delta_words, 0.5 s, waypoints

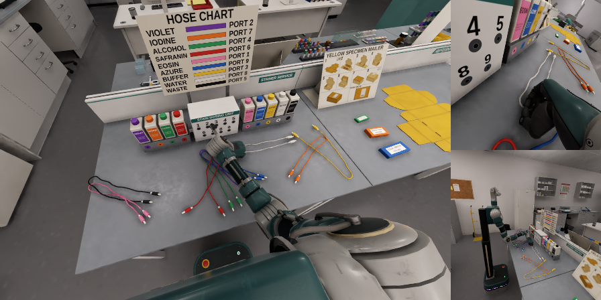R 43 697 451, -9 98 20, 92 1 38, 0, tips 18 38 106, 19 51 108, 6 44 72, -10 40 63, -21 39 57. Base. Head -15 56. Camera 1512, 0 83 56, 100 0 0

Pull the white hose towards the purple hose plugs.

R right 14 up 37 near 24 ccw 4t501508496i502492495m500500494r500500495l500500496 B500500500
